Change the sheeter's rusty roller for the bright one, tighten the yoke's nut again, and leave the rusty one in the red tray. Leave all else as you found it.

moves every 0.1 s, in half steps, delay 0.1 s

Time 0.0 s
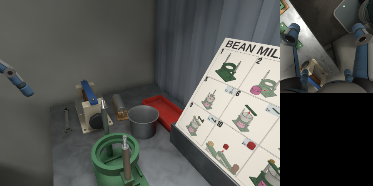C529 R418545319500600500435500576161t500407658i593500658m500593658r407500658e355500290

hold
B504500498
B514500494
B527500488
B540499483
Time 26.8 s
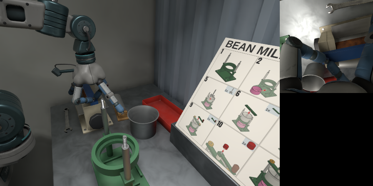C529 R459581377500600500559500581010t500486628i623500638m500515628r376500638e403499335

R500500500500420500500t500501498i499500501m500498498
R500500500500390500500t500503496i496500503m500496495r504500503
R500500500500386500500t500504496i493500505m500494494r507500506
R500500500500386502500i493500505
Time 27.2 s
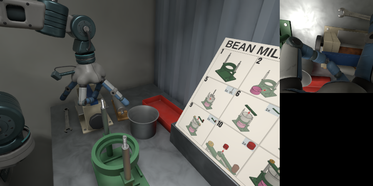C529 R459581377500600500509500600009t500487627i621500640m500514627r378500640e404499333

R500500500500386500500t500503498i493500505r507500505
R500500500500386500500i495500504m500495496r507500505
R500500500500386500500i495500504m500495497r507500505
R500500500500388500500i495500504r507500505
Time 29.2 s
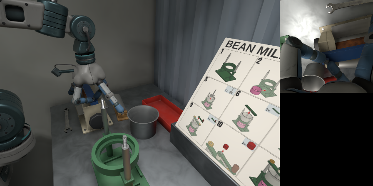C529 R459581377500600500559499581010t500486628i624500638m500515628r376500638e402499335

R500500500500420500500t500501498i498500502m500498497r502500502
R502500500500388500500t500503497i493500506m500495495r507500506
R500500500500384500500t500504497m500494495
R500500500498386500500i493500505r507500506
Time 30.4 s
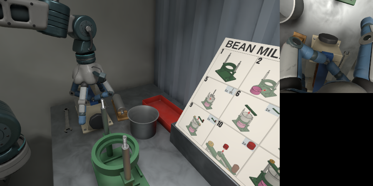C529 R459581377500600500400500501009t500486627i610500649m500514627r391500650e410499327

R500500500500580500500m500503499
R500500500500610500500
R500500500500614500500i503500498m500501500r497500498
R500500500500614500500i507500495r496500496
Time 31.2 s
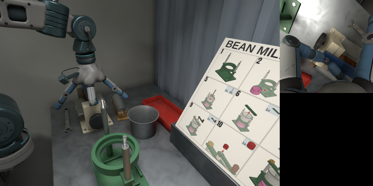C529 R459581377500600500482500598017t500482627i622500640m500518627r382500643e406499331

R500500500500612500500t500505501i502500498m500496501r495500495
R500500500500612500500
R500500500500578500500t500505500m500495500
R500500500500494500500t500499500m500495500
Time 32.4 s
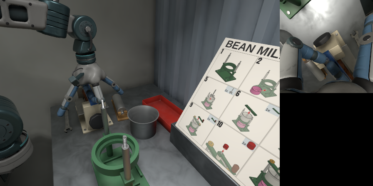C529 R459581377500600500432500573008t500487627i614500647m500514627r386500646e407499330

R500498500500388500500t500502499i498500502m500497498r503500502
R500500500500388500500t500501500i503500498m500499500r497500498
R500500500500404500500t500498500m500502500
R500500500500446500500t500496499m500504499r496500497
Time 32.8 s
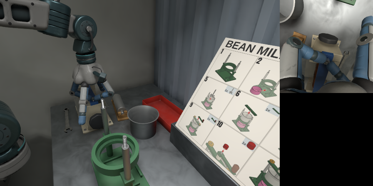C529 R459581377500600500400500499009t500486627i612500648m500514627r388500647e410499327

Rt500497499m500503499
Ri501500499
Rt500499500i504500496r496500497
R500500500502504500500t500499501i506500495m500500501r494500495
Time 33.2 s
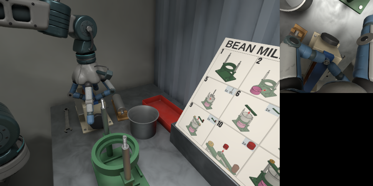C529 R459581377500600500401500485016t500483626i614500647m500518627r385500645e411499327

R500500500500538500500i506500495r494500495
R500500498500582500500t500499501i506500494m500500501r495500496
R500500500500608500500i505500496
R500498500500612498500m500501500
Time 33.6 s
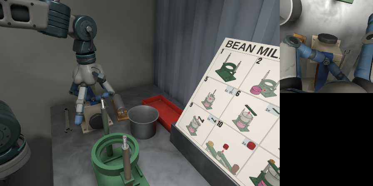C529 R459581377500600500403500524017t500482627i621500641m500518627r379500640e410499327

R500500500500612500500r498500499
R500500500500614500500i501500499r498500499
R500500500500614500500
R500500500500612500500
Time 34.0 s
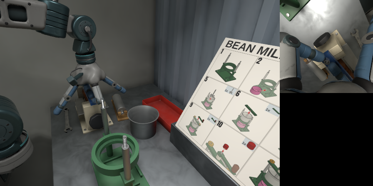C529 R459581377500600500453500588018t500482627i624500638m500518627r376500638e407499330

R500500500500612502500
R500500500500614502500t500503500m500497500
R500500500500614500500t500505500m500495500
R500500500500606500500t500505500m500495500
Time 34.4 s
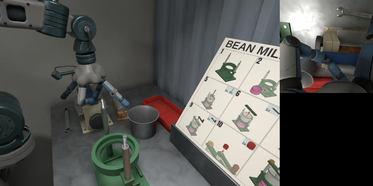C529 R459581377500600500534500594015t500483627i624500638m500517627r376500638e404499333

R500500500500538500500t500505500m500495500
R500500500500450500500t500500499m500499499
R500500500500398500500t500501497i498500502m500497496r502500502
R500500500500386500500t500503496i494500505m500495494r506500505
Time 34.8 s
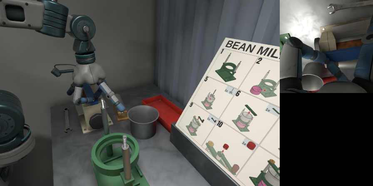C529 R459581377500600500539500592010t500486628i624500638m500515628r376500638e403499335

R500500500500386500500i493500506m500494494r507500506
R500498500500386500500i493500506m500494496r507500506
R500498500500386500500i493500505r507500505
R500500500500386500500t500503498i493500505r507500505
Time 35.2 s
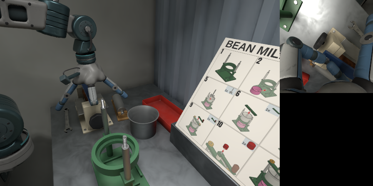C529 R459581377500600500458500591008t500487626i617500644m500514627r383500644e406499331

R500500500500386500500i493500505r507500505
R500498500500388500500i495500504m500495496r505500504
R500500500500388500500t500501499i499500500m500498498r501500500
R500500498500392500500t500499500i504500497m500501500r496500497
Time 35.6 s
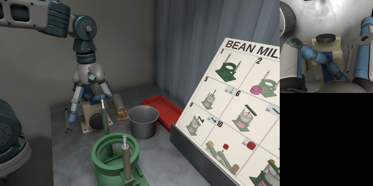C529 R459581377500600500404500529008t500487627i609500650m500514627r390500650e409499328

R500500498502462500500t500497500i504500497m500503500r496500497
R500500500502550500500t500496500i503500497m500503500r497500497
R500500500500602498500i501500499
R500500500500614500500t500499500r499500499
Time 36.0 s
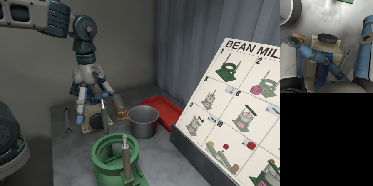C529 R459581377500600500403500523015t500483627i613500647m500517627r387500647e410499327

R500500500500614500500i502500499r498500499
R500500500500614500500i505500496m500501500r495500497
R500500502500614500500i505500496
R500500500500614500500t500499501i506500495r495500495
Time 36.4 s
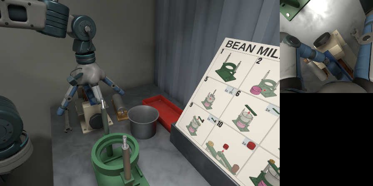C529 R459581377500600500453500588016t500483627i617500645m500518627r383500645e407499329

R500500500500612502500i505500495r495500495
R500500500500612502500t500503501i505500495m500496500r494500495
R500500500500612500500t500505500m500495500
R500500500500606500500t500505500m500495500
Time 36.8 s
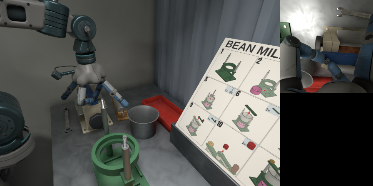C529 R459581377500600500534500594014t500484628i623500639m500517627r377500640e404499333

R500500500500538500500t500499500m500495500
R500500500500450500500t500501499m500498498
R500500500500398500500t500503497i497500503m500496496r503500503
R500500498500386500500t500505496i493500506m500495494r507500506
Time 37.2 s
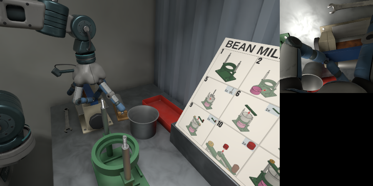C529 R459581377500600500539500592010t500485628i624500638m500514628r376500638e403499334

R500500500500386500500i493500506r507500506
R500500500500388500500t500504497i493500506m500494495r507500506
R500498500500388500500i493500505r507500505
R500498500500386500500i493500505r507500505
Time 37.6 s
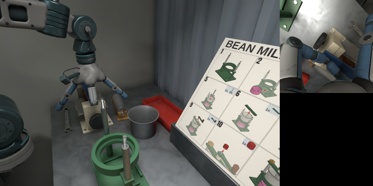C529 R459581377500600500458500591008t500486627i616500645m500513627r384500645e407499331

R500498500500386500500i493500505r507500505
R500500500500386500500i494500504m500495496r506500504
R500500498500388500500t500501499i499500500m500498498r501500500
R500498500502390500500t500499500i504500497m500501500r496500497
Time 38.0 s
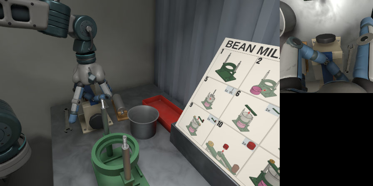C529 R459581377500600499404500529008t500486627i608500651m500514627r392500651e410499328

R500500500502424500500t500497500m500503500
Rt500496500m500503500
R500500500500494498500
hold
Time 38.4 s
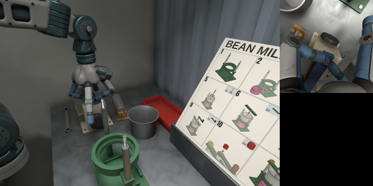C529 R459581377500600500401500485015t500483627i612500648m500517628r388500648e411499326

Ri506500496m500501500r494500496
R500500500500520500500i508500493r492500493
R500500500500562500500i509500493m500501500r491500493
R500500500500596500500i506500495r494500495
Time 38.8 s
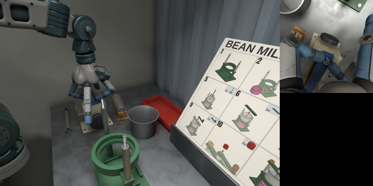C529 R459581377500600500400500496017t500482627i618500643m500518628r381500643e410499326

R500500500500610500500i504500496r496500496
R500500500500614500500
R500500500500614502500
R500500500500614500500
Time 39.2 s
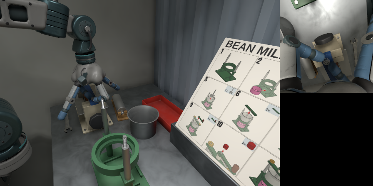C529 R459581377500600500428500569017t500482627i623500639m500518628r377500639e408499328

R500500500500612500500
R500500500500612500500
R500500500500612500500
R500500500500614500500t500505500m500495500
